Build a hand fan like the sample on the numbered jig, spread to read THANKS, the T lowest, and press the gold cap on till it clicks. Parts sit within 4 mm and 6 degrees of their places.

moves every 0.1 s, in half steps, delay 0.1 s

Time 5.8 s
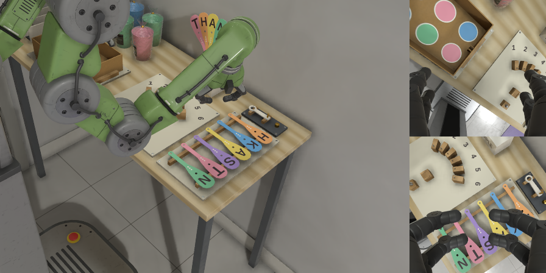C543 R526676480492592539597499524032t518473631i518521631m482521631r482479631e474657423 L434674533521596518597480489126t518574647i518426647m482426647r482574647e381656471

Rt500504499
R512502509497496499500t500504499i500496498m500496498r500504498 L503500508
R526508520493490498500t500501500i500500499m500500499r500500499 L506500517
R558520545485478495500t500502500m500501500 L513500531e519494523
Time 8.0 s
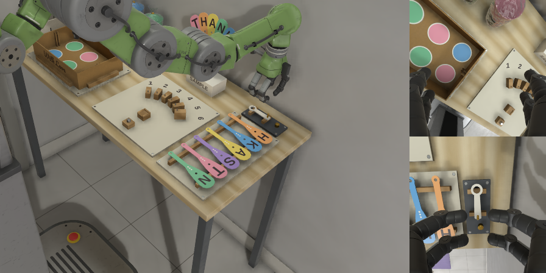C543 R567698514500600500570500571025t518480630i518521631m482521631r482479630e511633461 L441675549521596518597480489126t518574647i518426647m482426647r482574647e390655483

hold
R499498498
hold
R499500498e503502501 L499500498e501502502
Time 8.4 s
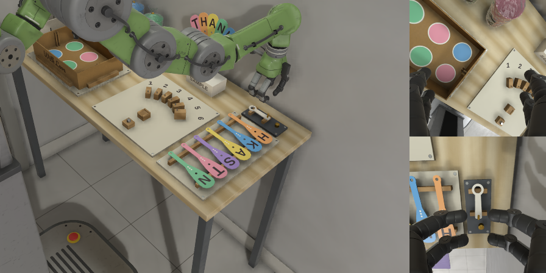C543 R567698513500600500570500572025t518480630i518521631m482521631r482479630e510633461 L440675549521596518597480490126t518574647i518426647m482426647r482574647e390655483

R497510499e503514503 L499512498e503514501
R497528499e503524501 L497528499e500528500
R497542497e503530501 L497542499e499536498
R499538498e503528501 L499538498e500534500
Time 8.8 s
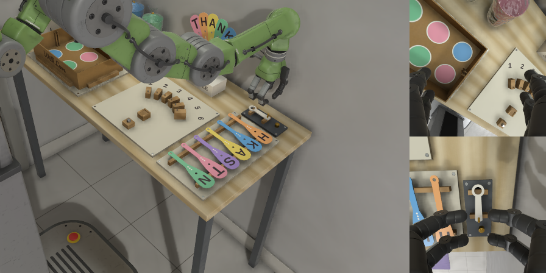C543 R567702513500600500569500572025t518480630i518521631m482521631r482479630e510636461 L440679549521596518597480489126t518574647i518426647m482426647r482574647e390658483

R499532498e503530501 L499534498e501532502
R499528498e503530501 L499530498e501532502
R497530499e501530502 L497530499e501532502
R497524499e501528502 L497524499e503530503
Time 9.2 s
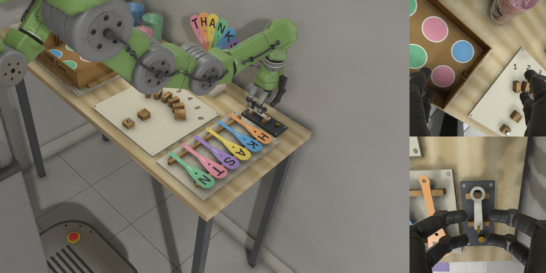C543 R567709513500600500570500572025t518480630i518521631m482521631r482479630e511643461 L440686549521596518597480489126t518574647i518426647m482426647r482574647e390665482

Re503524503 Le505522507
hold
hold
hold
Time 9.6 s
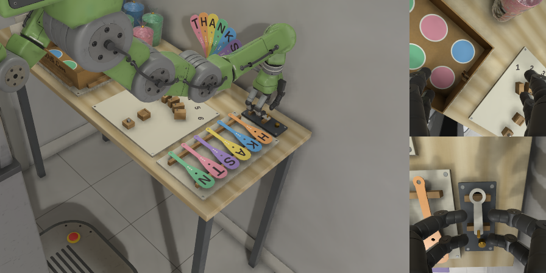C543 R567712513500600500570500572025t518480630i518521631m482521631r482479630e510648461 L440689549521596518597480490126t518574647i518426647m482426647r482574647e390670483

hold
R499508498
R499516498
R499524498
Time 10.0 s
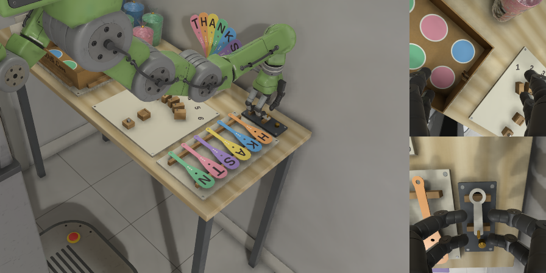C543 R567713513500600500570500572025t518480630i518521631m482521631r482479630e511648461 L440689549521596518597480489126t518574647i518426647m482426647r482574647e390670483

R497524499t500503500i500497500m500497500r500502500
R497516499t500505500i500495500m500495500r500504500
R497506499t500505500i500495500m500495500
R499500498i500495500m500495500r500504500
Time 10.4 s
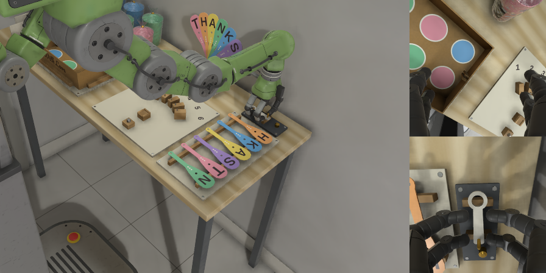C543 R567717513500600500570500572018t518483630i518518631m482518631r482482630e511648461 L440689549521596518597480489126t518574647i518426647m482426647r482574647e390670483

Rt500502500i500495500m500495500r500504500
Rt500502500i500495500m500495500r500504500
Rt500503500i500495500m500495500r500504500
Rt500503500i500495500m500499500r500500501
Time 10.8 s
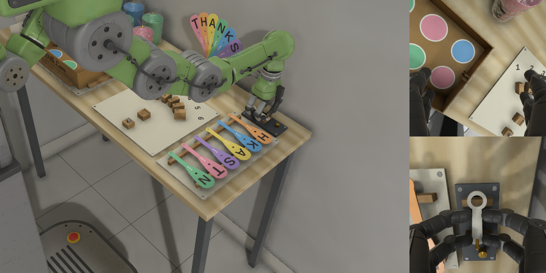C543 R567717513500600500570500572010t518486630i518512631m482512631r482485630e511648461 L440689549521596518597480489126t518574647i518426647m482426647r482574647e390670483

Rt500501500i500499500
Rt500501499i500497498m500496498r500504498
Rt500502498i500494496m500494497r500506497
hold
Ri500495497r500506497
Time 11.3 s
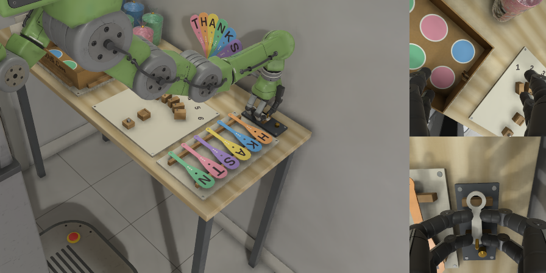C543 R567717513500600500570500572008t518487630i518511631m482512631r482486631e511648461 L440689549521596518597480489126t518574647i518426647m482426647r482574647e390670483

R497494499t500503498i500494497m500493497r500507497
R497482499i500494496m500493496r500508496
R495468498500498500500t500504498i500493496m500492496
R486460496500494500500t500504497r500509495
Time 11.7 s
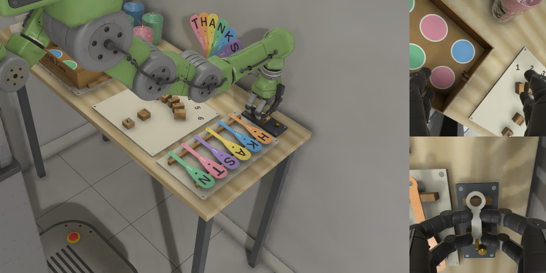C543 R567715513500600500569500572007t518487630i518510630m482511631r482486631e511648461 L440689549521596518597480489126t518574647i518426647m482426647r482574647e390670483

R459464491500482500500
R423474487500464500500
R388486483500448500500
R359494480499434503500
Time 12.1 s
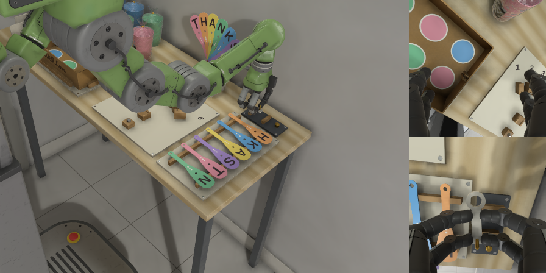C543 R557709512501600500555499583007t518487630i518510630m482512631r482486630e504654458 L440689549521596518597480490126t518574647i518426647m482426647r482574647e390670483

R345500477499426503500
R338502475498422501500
R338500475498422501500
R339500477499422503500
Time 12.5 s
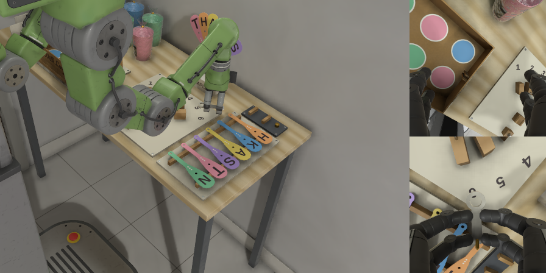C543 R525708507501600501507499600007t518487630i518510630m482512631r482486630e485664447 L440689549521596518597480490126t518574647i518426647m482426647r482574647e390670483

R341502476497424503500
R341502476497424503500
R350502477499426503500
R363502479499434503500
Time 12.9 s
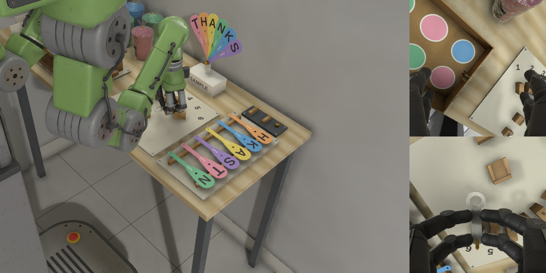C543 R493708503501600500454500589007t518487630i518510630m482512631r482486630e470668434 L440689549521596518597480490126t518574647i518426647m482426647r482574647e390670483

R396508482499450503500
R434514487499468503500
R468516494501482502500
R489512498
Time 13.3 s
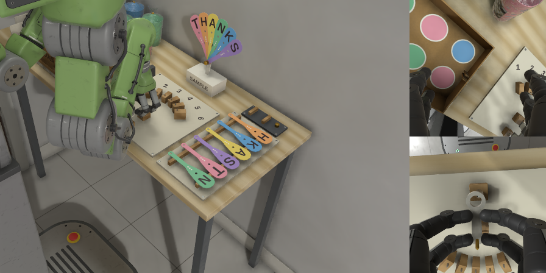C543 R474710500501600500429500570007t518487630i518510630m482512631r482486630e464669427 L440689549521596518597480489126t518574647i518426647m482426647r482574647e391670483

R497508499
hold
hold
hold
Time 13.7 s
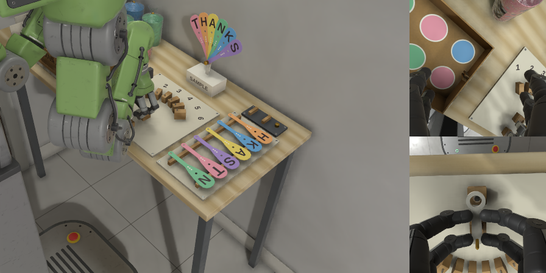C543 R473711500500600500428500569007t518487630i518510630m482512631r482486630e464670426 L440689549521596518597480489126t518574647i518426647m482426647r482574647e391670483

R497500499
R497502499502502499500t500504498m500491495
R497506499
R499510498502500499500
R500512500
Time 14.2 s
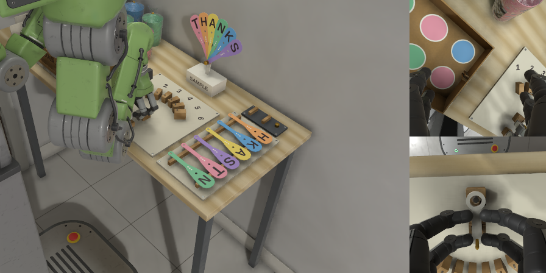C543 R473713500500600501428499570007t518487630i518510630m482512631r482486630e464670426 L440689549521596518597480490126t518574647i518426647m482426647r482574647e391670483

R500514500
R500512500t500504499i500494498m500494497r500506498
R499510496m500496499
hold
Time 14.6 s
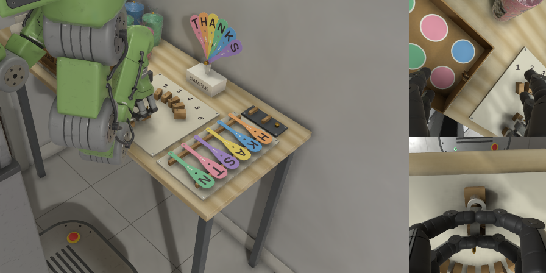C543 R473715501500600501428499570000t518492627i518504627m482505627r482492627e464671426 L440689549521596518597480490126t518574647i518426647m482426647r482574647e390670483

Rm500495499r500504499
R501508496t500502501i500496500m500495498
hold
Rr500505498
R501500496i500495499
R501494496i500496499
R501490496t500499501i500501500m500500499r500501499
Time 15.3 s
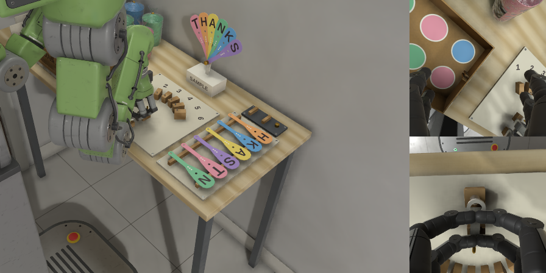C543 R473714501500600501428499570000t518492628i518504628m482504629r482492628e464671426 L440689549521596518597480489126t518574647i518426647m482426647r482574647e391670483

R499486498t500492502i500510501m500509501r500493501
R499486498500500500500t500489502i500516502m500515502r500488502
R502490499499500503500t500490502m500514502r500488502
R504492501495500504500
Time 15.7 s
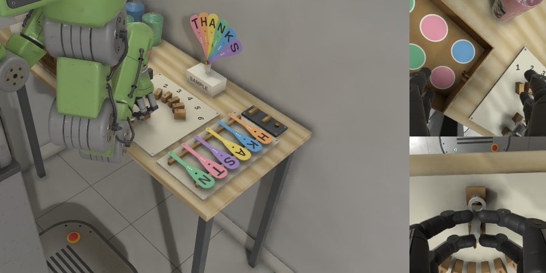C543 R473712501500600501428499570010t518485630i518512629m482511630r482487629e464670426 L440689549521596518597480490126t518574647i518426647m482426647r482574647e391670483

R508492504491498505500t500498500
R508494504490498508500
R508498504491498510500
R507498502492498507500
